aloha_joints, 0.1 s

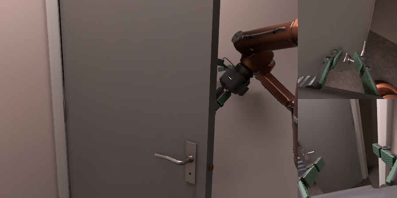R joints 8 40 41 99 -73 76 -54, 521 -443 1174, 73 67 -7, 68 -73 4, 138. L joints -26 131 45 123 -92 61 38, 510 299 1164, 61 13 -78, -27 -89 -37, 43. Torso joints 411. Camera 310 1556 1548, 30 -92 -25, -95 -31 0
[-0.452, 2.287, 0.781, 2.140, -1.602, 1.058, 0.657, 0.31, 0.132, 0.692, 0.718, 1.723, -1.275, 1.334, -0.938, 1.00, 0.411]

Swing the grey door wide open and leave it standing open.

[-0.452, 2.218, 0.737, 2.079, -1.614, 1.062, 0.565, 0.31, 0.132, 0.692, 0.717, 1.727, -1.277, 1.332, -0.935, 1.00, 0.411]
